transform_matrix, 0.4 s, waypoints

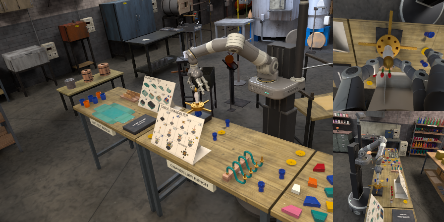R 427 -355 1144, 0 0 -100, -23 97 0, 21, tips 0 -24 175, 30 95 176, 0 21 177, -30 94 176. Base. Camera 1508 1206 1958, -40 -79 -46, -85 51 -14
matrix: -0.974 -0.226 0.003 0.427 -0.226 0.974 0.004 -0.355 -0.004 0.003 -1.000 1.144; gripper: 0.021; thumb: 0.000 -0.024 0.175; index: 0.030 0.095 0.176; middle: 0.000 0.021 0.177; ring: -0.030 0.094 0.176
base: 0.000 0.000 0.000

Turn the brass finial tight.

matrix: -0.995 0.104 0.005 0.427 0.104 0.995 0.003 -0.355 -0.005 0.003 -1.000 1.144; gripper: 0.024; thumb: 0.000 -0.026 0.176; middle: 0.000 0.023 0.177; ring: -0.030 0.095 0.177
